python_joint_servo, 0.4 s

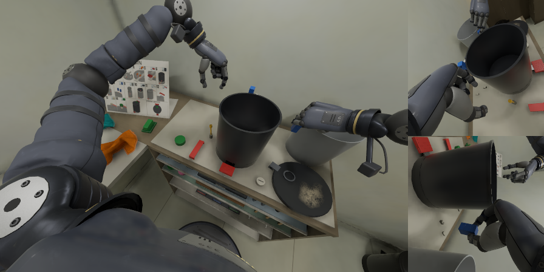R joints 106 60 -106 115 99 -28 -56, 553 -134 210, 66 12 -74, -9 99 8, 4, tips 16 35 124, 15 62 125, 7 45 63, -10 43 56, -22 42 51. L joints 91 48 -67 89 109 -82 -29, 548 188 282, 0 1 -100, -30 95 1, 28, tips 15 -17 125, 15 -77 125, 7 -43 74, -10 -40 66, -21 -39 59. Torso joints 680. Base. Camera 120 32 546, 58 26 -77, 41 -91 0
right.servo_j([1.842, 1.042, -1.847, 2.010, 1.734, -0.482, -0.981])
right.gripper.move(0.004)
right.move_thumb(0.016, 0.035, 0.124)
right.move_index(0.015, 0.062, 0.125)
right.move_middle(0.007, 0.045, 0.063)
right.move_ring(-0.010, 0.043, 0.056)
right.move_little(-0.022, 0.042, 0.051)
left.servo_j([1.586, 0.842, -1.164, 1.546, 1.897, -1.437, -0.514])
left.gripper.move(0.028)
left.move_thumb(0.015, -0.017, 0.125)
left.move_index(0.015, -0.077, 0.125)
left.move_middle(0.007, -0.043, 0.074)
left.move_ring(-0.010, -0.040, 0.066)
left.move_little(-0.021, -0.039, 0.059)
torso.move(0.680)
base.move(0.000, 0.000, 0.000)

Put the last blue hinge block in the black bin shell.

right.servo_j([1.956, 0.958, -1.793, 1.960, 1.794, -0.558, -0.797])
right.gripper.move(0.000)
right.move_thumb(0.017, 0.048, 0.120)
right.move_index(0.018, 0.049, 0.121)
right.move_little(-0.021, 0.041, 0.051)
left.servo_j([1.584, 0.841, -1.165, 1.541, 1.897, -1.437, -0.519])
left.move_ring(-0.010, -0.041, 0.065)
left.move_little(-0.022, -0.039, 0.059)
